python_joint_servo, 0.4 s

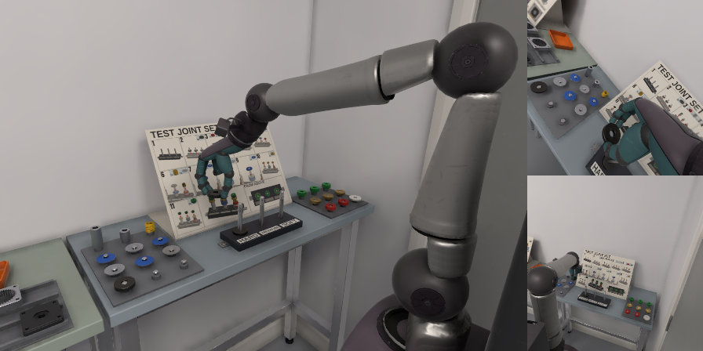R joints -14 1 -9 103 5 39 -8, 516 63 146, 1 0 -100, 99 17 1, 33, tips 15 23 124, 24 70 125, 6 71 125, -10 42 56, -22 42 51. Torso joints 487. Base. Camera -28 547 428, 61 -73 -32, -76 -64 3
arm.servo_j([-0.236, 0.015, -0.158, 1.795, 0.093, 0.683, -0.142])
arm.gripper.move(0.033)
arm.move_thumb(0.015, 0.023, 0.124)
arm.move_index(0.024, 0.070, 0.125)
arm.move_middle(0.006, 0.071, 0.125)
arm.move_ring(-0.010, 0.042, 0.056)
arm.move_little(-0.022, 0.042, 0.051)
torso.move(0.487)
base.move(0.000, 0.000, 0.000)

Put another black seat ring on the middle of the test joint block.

arm.servo_j([-0.092, 0.003, -0.291, 1.812, 0.197, 0.697, -0.316])
arm.gripper.move(0.018)
arm.move_thumb(0.016, 0.034, 0.122)
arm.move_index(0.024, 0.065, 0.124)
arm.move_middle(0.006, 0.065, 0.124)
arm.move_ring(-0.011, 0.042, 0.057)
arm.move_little(-0.022, 0.042, 0.050)
